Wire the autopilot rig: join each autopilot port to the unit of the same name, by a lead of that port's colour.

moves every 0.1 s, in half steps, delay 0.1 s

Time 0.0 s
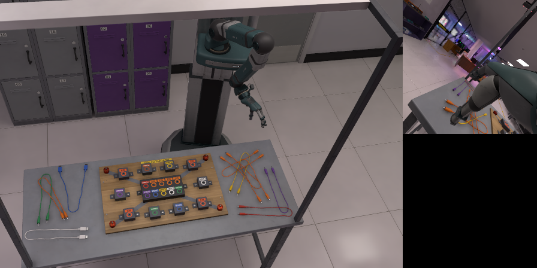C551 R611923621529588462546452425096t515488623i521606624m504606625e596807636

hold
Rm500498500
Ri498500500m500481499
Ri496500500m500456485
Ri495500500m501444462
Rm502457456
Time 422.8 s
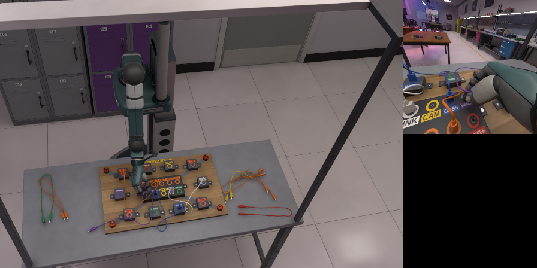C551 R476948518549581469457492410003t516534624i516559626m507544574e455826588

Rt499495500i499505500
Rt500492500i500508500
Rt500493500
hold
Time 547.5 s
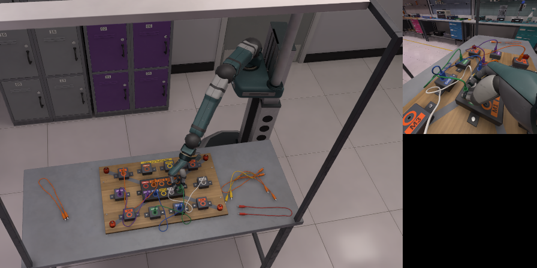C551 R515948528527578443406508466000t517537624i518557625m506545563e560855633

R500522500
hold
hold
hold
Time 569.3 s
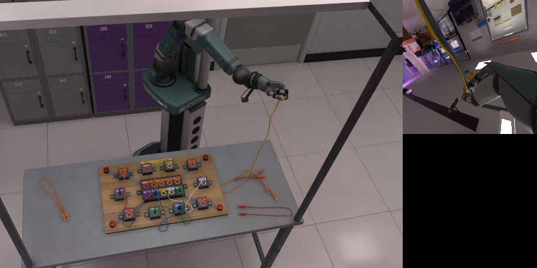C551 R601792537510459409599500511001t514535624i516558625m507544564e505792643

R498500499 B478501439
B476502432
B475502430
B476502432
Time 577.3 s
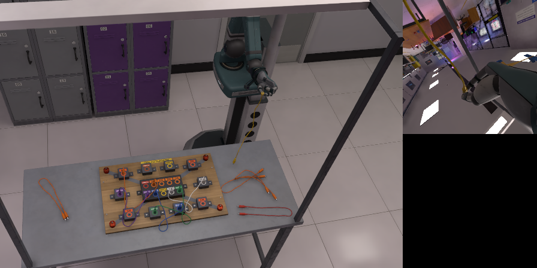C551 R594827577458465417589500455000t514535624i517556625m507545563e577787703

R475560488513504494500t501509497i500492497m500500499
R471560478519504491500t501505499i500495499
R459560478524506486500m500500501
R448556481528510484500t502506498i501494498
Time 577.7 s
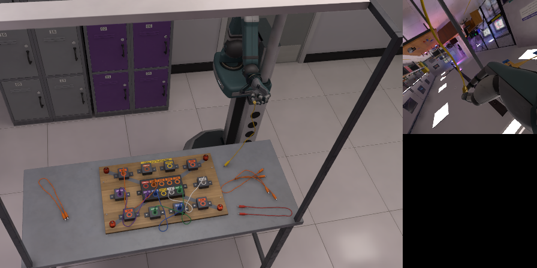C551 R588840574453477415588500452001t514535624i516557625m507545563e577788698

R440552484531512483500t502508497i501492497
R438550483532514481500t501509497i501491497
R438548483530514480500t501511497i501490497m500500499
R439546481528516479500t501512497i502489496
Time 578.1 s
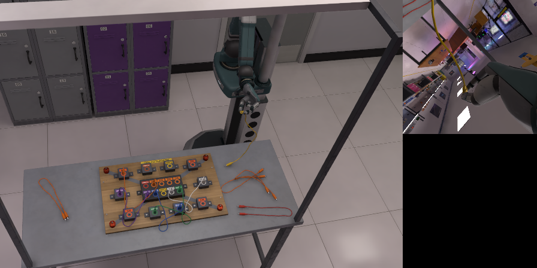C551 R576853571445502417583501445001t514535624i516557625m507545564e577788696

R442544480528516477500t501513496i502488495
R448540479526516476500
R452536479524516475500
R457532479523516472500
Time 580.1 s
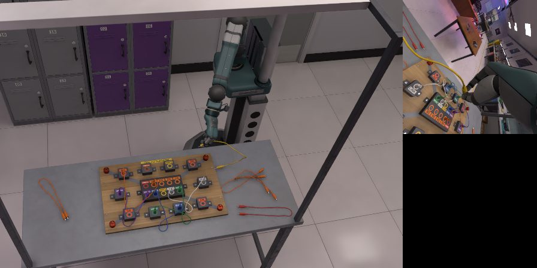C551 R536886548465593488518494402000t514536624i516556625m507545563e565801661

R464528474502528476500
R461528475501530478500
R463528476499530478500
R465528477497530477500
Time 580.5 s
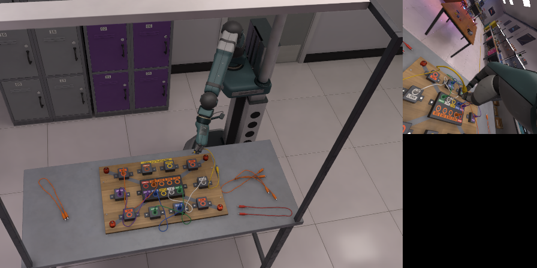C551 R529893542480598496496495400000t514536624i516556625m507545563e561807653

R465530477494532478500
R465530477493532480500
R465530480492530479500
R464530482491530481500
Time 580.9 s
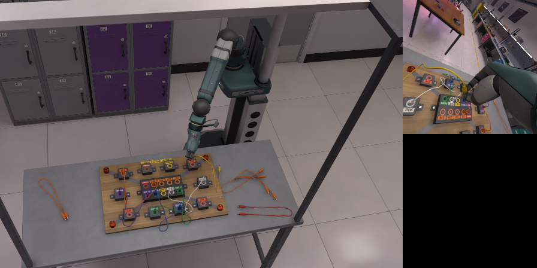C551 R522899537495600495472494404000t514536624i516556625m507545563e557814647

R466530483488530481500
R468530484486530480500
R468530484486530480500
R467530485486530480500
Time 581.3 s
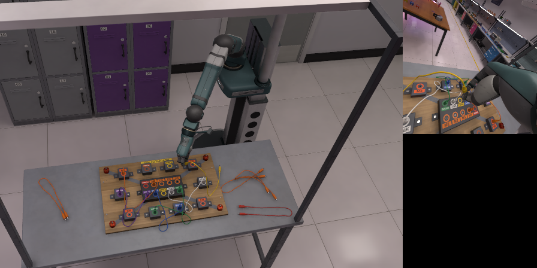C551 R516905533507599487450492413000t514536624i516556625m507545563e553820643

R469532486486530480500
R469530486483530481500
R467530485483528481500
R468534488483528481500
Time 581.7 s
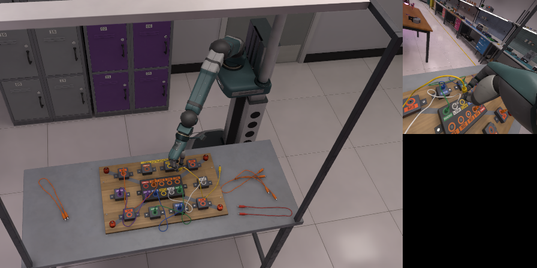C551 R510912529517595474432492427000t514536624i516556625m507545563e549825640

R468534488484528479500
R468532488484528479500
R468534488484528479500
R468538491483528481500
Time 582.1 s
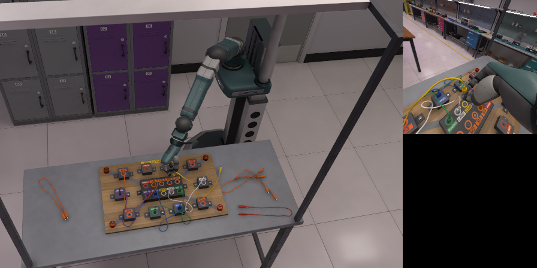C551 R504919526524588459418497443000t514536624i516556625m507545563e545832637

R468542491483526481500
R471554490483524481500
R473566491486520485500
R478570494492512490500
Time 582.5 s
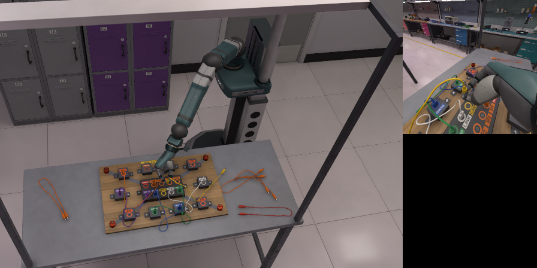C551 R498929523527579445409503459000t514536624i516556625m507545563e542841634

R486564496498506496500
R491546499498502499500
R496528500
R497512501
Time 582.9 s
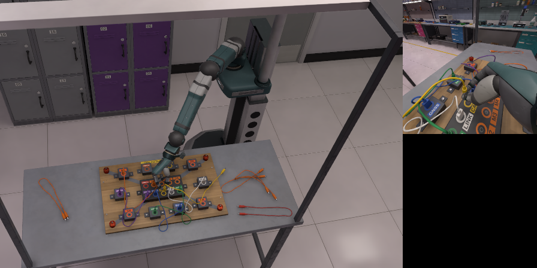C551 R495940522527576442407505463000t514536624i516556625m507545563e540851631

hold
R499500502
hold
R502498501
R504492505502496504500t502512496i502490496
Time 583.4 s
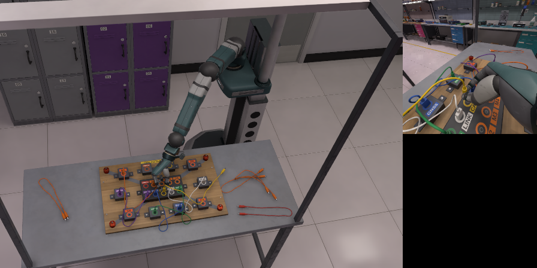C551 R495941522527576442407505463000t514536624i516556625m507545563e539853631

R510484511504492509500t502511496
R519474523504486516500i502490497
R527466530507480523500t502510497
R528470531510476527500
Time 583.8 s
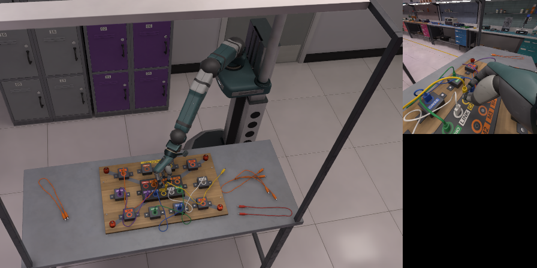C551 R498938525525580445410498456000t514536624i517557625m507545563e540847632

R528480531510474527500
R527488530509474528500
R527492530509474528500
R527494530509476528500
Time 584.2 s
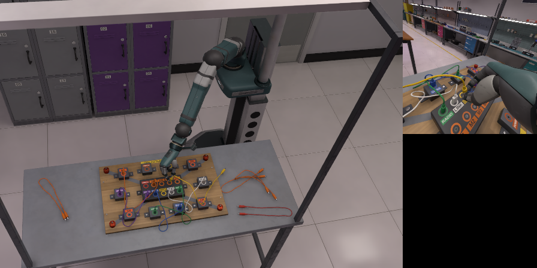C551 R503934532516588455421484440000t514536624i517557625m507545563e543837635

R527494530509476528500
R527492530511476529500
R527492530511474529500
R527494530509476528500
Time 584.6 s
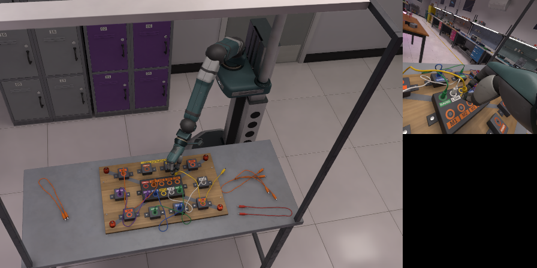C551 R508933539505593463438474426000t514536624i517557625m507545563e545831638

R528496528509476528500
R528498528509476528500
R529500529509476528500
R529500529508476530500
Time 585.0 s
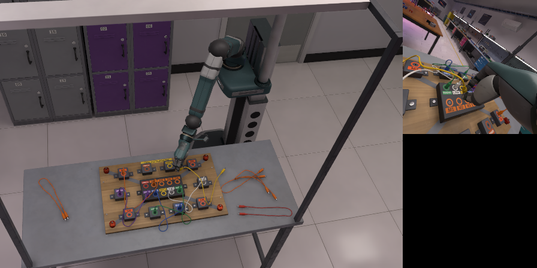C551 R513932545490594468459467415000t514536624i517557625m507545563e548825640

R531502530508476530500
R531504530508476530500
R531508530509476528500
R534510529509476528500
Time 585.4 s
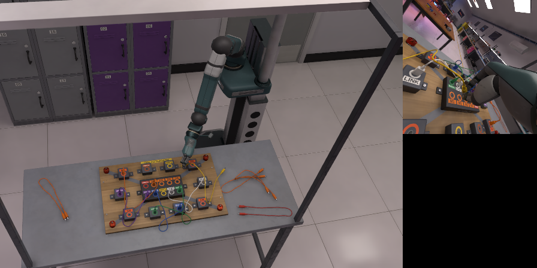C551 R518933552475592470482466408000t514536624i517557625m507545563e551822642

R534510529508476530500
R534512529508476530500
R533512531508476530500
R534512529505476531500
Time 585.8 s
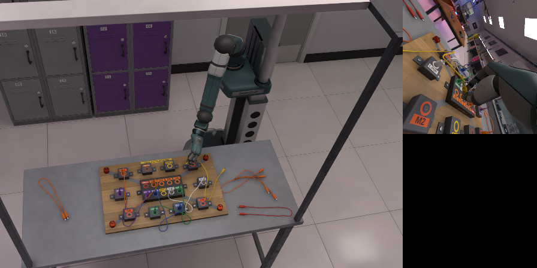C551 R525935558460587470506470405000t514536624i517557625m507545563e554820642

R532514528505476531500
R529520526506478529500
R523524520505478531500
R517530515507478532500
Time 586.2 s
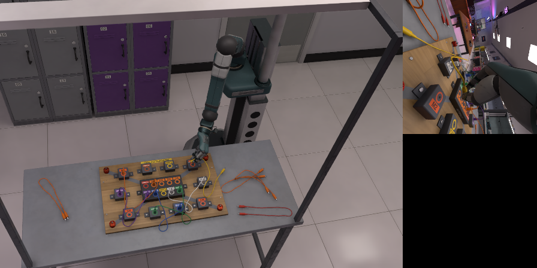C551 R530938563447577465528477407000t514536624i517557625m507545563e557820641

R511538509507480532500
R507542504505480531500
R503544502504482528500
R502540501502488520500
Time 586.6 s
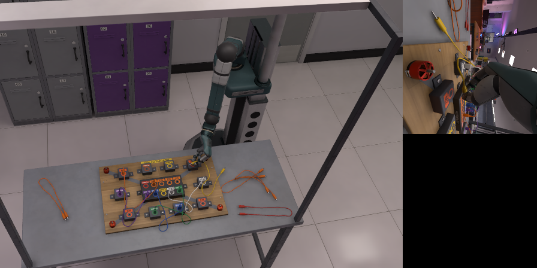C551 R532945565436565459546490412000t514536624i517557625m507545563e557826637

R502530501
R501518503
hold
hold
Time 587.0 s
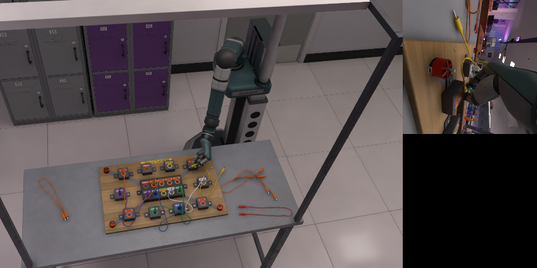C551 R532951565433561457549493413000t514536624i517557625m507545563e556832633

hold
hold
R500500500507496504500t503508498i501491497
R501500498512494507500t503506498i500493497
R500502500510496506500t502505499i500495498
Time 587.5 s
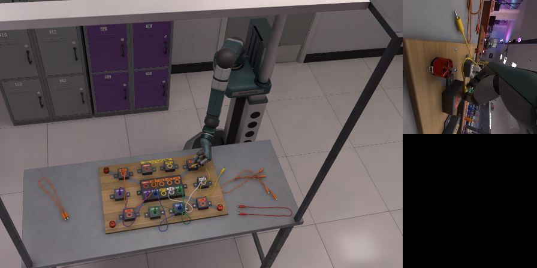C551 R532951565433561458551497414000t514536624i517557625m507545563e557832633

R500504500t502505499m499500501
R500504500t501504499i500497499m499499502
R500506500500500500500m500499503
Rm500499503
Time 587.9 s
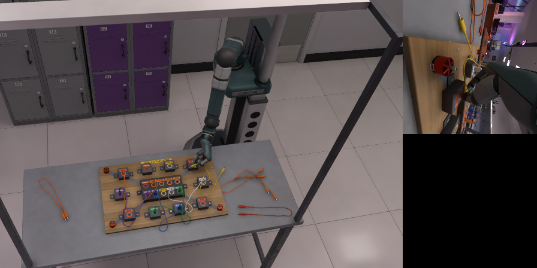C551 R532951565433561459552500414001t514535624i516557625m506544564e557831634

R500506500t502503499m500500503
Ri500497499m500500503
hold
hold
Rt502506499i501494498m500500501
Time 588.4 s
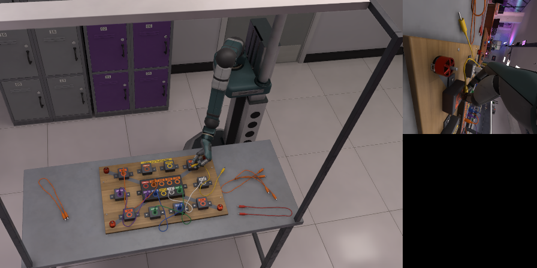C551 R532951565432561459552500415001t514535624i516558625m507544568e557831633

Rt503511497i502489496m500500499
Rt503513496i502487495m500500497
hold
Rm500500497
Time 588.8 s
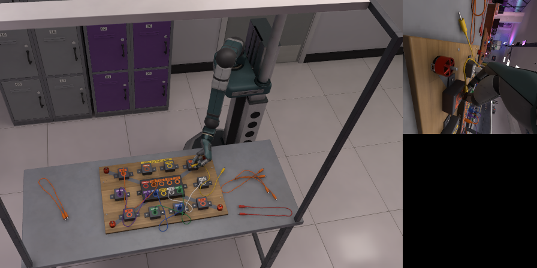C551 R532951565432561459552500415000t513536624i516557625m507544567e557831633

Rm500500497
R500502500
R497490498500502496500
R494474494498506492500
R486450487496512484500t503510497i502490497m500501499
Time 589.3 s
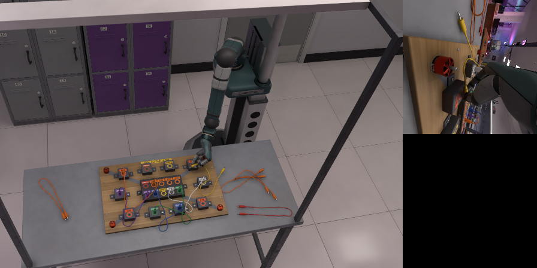C551 R532951565433562460551500414000t514536624i516557625m507544564e557831634

R483438481495516476500t501506498i501493498
R482446476496520472500t501505499i501495499m500501500
R481464473494520471500m500500501
R480474470494522471500
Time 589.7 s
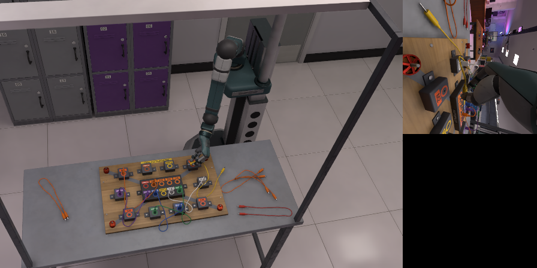C551 R529941561439571465541490409001t515535624i516557625m507545563e557823639

R481478473494522471500m500499502
R481478473492522470500
R481480473492522470500
R479480472492522470500
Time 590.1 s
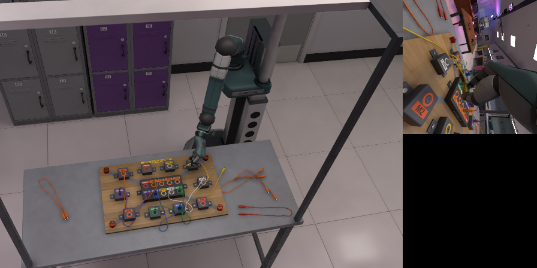C551 R526936555450581470523479405001t515535624i516557625m507544565e555821641

R479480472493522473500
R480480474493522473500
R480482474491522472500
R478482473491522472500
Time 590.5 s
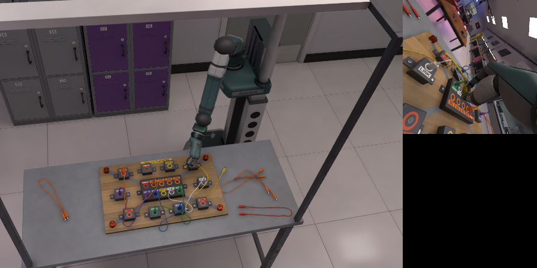C551 R522932550464589473502471404001t515535624i516557625m507544565e554821641

R478482473491522472500t500506498
R477484475491522472500
R475488476491524472500
R474492478493524473500
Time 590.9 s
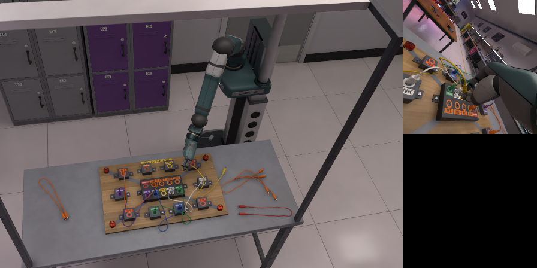C551 R518929544479593472480467408001t515535624i516557625m507544565e552822641

R475494476493524473500
R475496476491524472500
R472498477490524473500
R471502478490524473500
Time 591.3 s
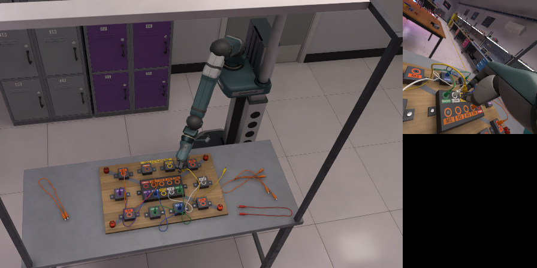C551 R513928539494595469457469415001t515535624i516557625m507544565e549825640

R470506480490524473500
R470508480490524473500t500505499i501494498
R470508480492524474500
R468508479490524473500
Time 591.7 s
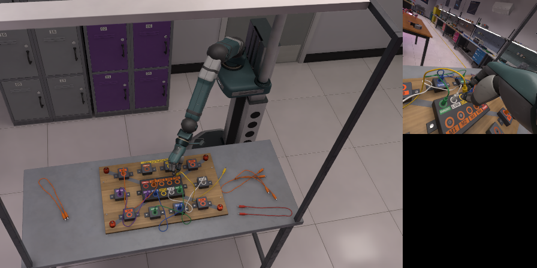C551 R508929534506593463438474426001t515535624i516557625m507544565e546830638

R470508480490524473500
R470508480490524473500
R469510482489524475500
R471512483489524475500
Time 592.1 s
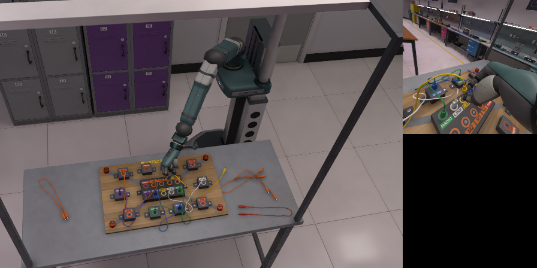C551 R502930529517588455421484440001t514535625i516557625m507544565e543836635

R471512483489524475500
R471522483491522476500
R471534486493520480500
R478544490495512488500
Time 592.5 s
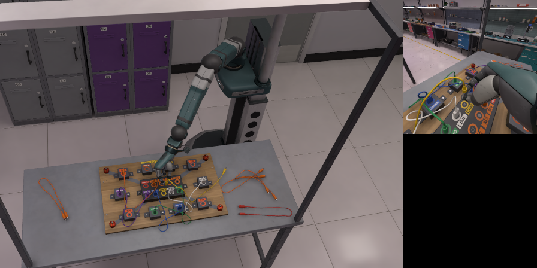C551 R497933524524580445411496455001t514535625i516557625m507544565e541844633

R487544495
R494536499
R496522500
R497510501
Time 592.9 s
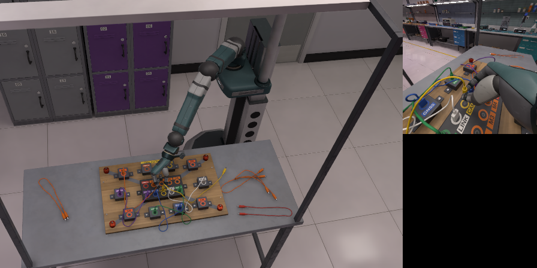C551 R494942523525578442408500460001t514535625i516557625m507544565e539853631

Rt502507498
R499500502
hold
hold
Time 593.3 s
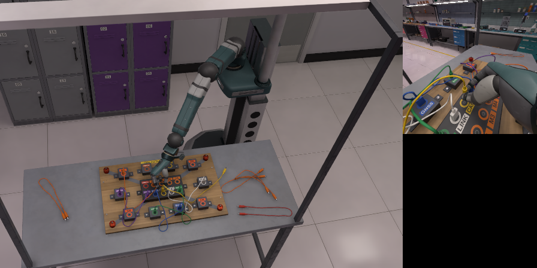C551 R493943523525578442408500460001t514535624i516557625m507544565e538854631

hold
R503504502501500498500
R507510504
R506512506501500498500i500495499
R506512506t501506499m500500501
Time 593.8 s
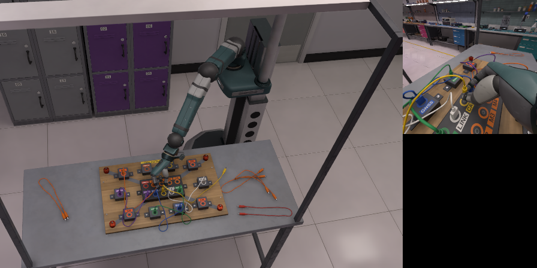C551 R494944523525578443408500460000t515535624i516557625m507544565e539854631

R504508505
R502506501
R500506500
R500506500
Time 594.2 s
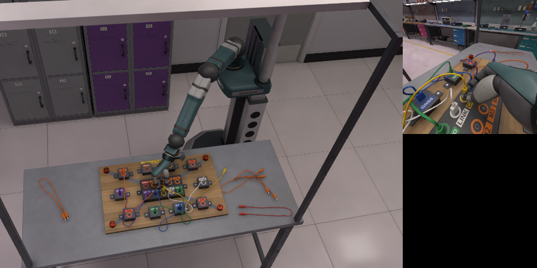C551 R495946524525578443408501460000t515535625i516558626m507544566e539855631

R502502501
R502500504
R501502503
R497502501
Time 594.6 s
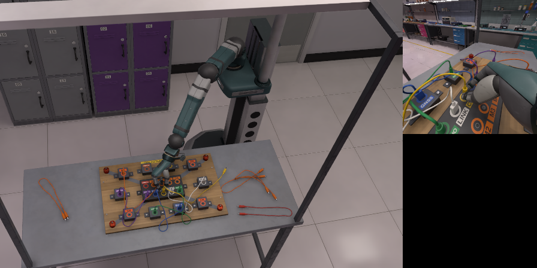C551 R495947524525578443408501460000t515535625i516558626m507544566e539855631

R497502498
R498502496
R502502497
R505502499t500507498i501493498m500500501
